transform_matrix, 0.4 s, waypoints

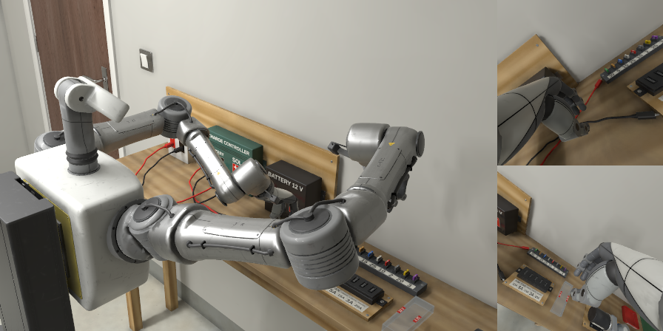R 545 -447 1199, 0 0 -100, 100 0 0, 25, tips 15 30 134, 26 71 135, 7 71 135, -11 44 71. L 596 -111 963, 3 -5 -100, -100 2 -3, 25, tips 15 -30 134, 26 -71 135, 6 -72 135, -11 -44 71. Base. Camera -428 -1021 1859, 62 64 -45, 72 -69 1
right matrix: 0.001 1.000 0.001 0.545 1.000 -0.001 0.001 -0.447 0.001 0.001 -1.000 1.199; gripper: 0.025; thumb: 0.015 0.030 0.134; index: 0.026 0.071 0.135; middle: 0.007 0.071 0.135; ring: -0.011 0.044 0.071
left matrix: -0.018 -0.999 0.030 0.596 -0.998 0.017 -0.052 -0.111 0.052 -0.031 -0.998 0.963; gripper: 0.025; thumb: 0.015 -0.030 0.134; index: 0.026 -0.071 0.135; middle: 0.006 -0.072 0.135; ring: -0.011 -0.044 0.071
base: 0.000 0.000 0.000

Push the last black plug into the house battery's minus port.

right matrix: 0.000 1.000 0.001 0.545 1.000 0.000 0.002 -0.447 0.002 0.001 -1.000 1.199; gripper: 0.026; thumb: 0.015 0.029 0.134; index: 0.026 0.071 0.136; middle: 0.007 0.072 0.135
left matrix: -0.361 -0.932 0.015 0.571 -0.931 0.360 -0.065 -0.195 0.056 -0.037 -0.998 0.950; gripper: 0.026; index: 0.026 -0.072 0.135
base: 0.000 0.000 0.001
